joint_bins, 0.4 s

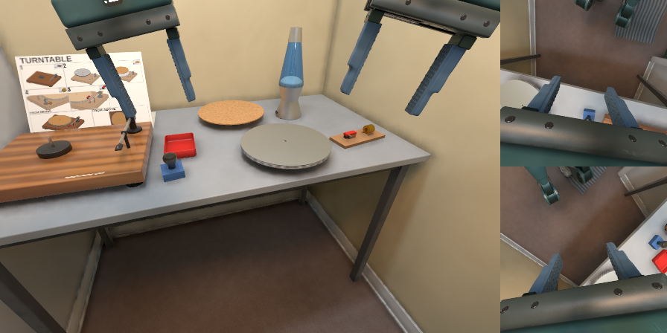R joints 149 38 -120 91 -35 93 -118, 397 -163 328, -4 25 -97, 27 93 23, 70. L joints 146 28 -121 85 -35 88 -122, 431 111 312, -1 -20 -98, -21 96 -19, 70. Torso joints 245. Base. Head -1 34. Camera 118 -2 412, 83 -2 -55, -2 -100 0

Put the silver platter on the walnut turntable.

114 141 118 135 150 81 170 162 102 130 124 128 137 79 163 162 129 128 128 128 128 128
